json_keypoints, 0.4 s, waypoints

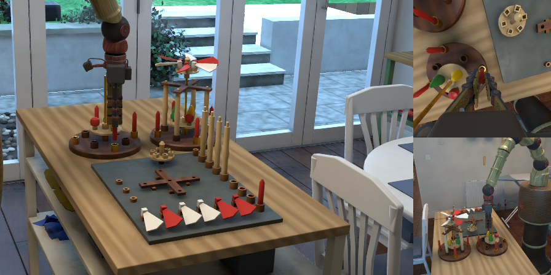R 616 158 921, 0 0 -100, -43 -90 0, 12. Base. Camera -308 -1543 1561, 56 75 -33, 81 -58 5
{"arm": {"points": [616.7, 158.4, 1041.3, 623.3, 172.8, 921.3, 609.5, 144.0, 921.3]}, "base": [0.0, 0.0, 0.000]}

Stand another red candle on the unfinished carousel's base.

{"arm": {"points": [616.1, 158.5, 1031.2, 621.9, 170.9, 911.1, 609.8, 145.9, 911.2]}, "base": [-0.1, 0.0, 0.000]}
